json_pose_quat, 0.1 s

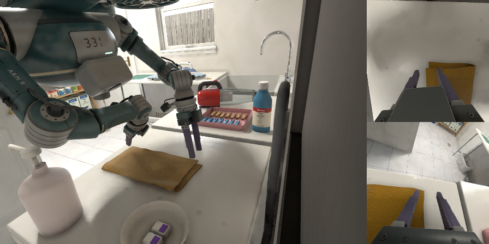R 80 105 907, -60 36 -71, 11 92 38, 46. L 339 111 900, 17 -9 -98, 5 -99 10, 46. Camera 600 -380 1238, -47 79 -39, 87 48 -10
{"right": {"position": [0.080, 0.105, 0.907], "rotation": [0.325, 0.009, -0.924, -0.201], "gripper": 0.046}, "left": {"position": [0.339, 0.111, 0.900], "rotation": [0.046, 0.995, 0.031, 0.083], "gripper": 0.046}}

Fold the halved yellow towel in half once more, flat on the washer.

{"right": {"position": [0.095, 0.102, 0.926], "rotation": [0.319, -0.015, -0.927, -0.198], "gripper": 0.056}, "left": {"position": [0.336, 0.110, 0.919], "rotation": [0.046, 0.996, 0.004, 0.082], "gripper": 0.056}}
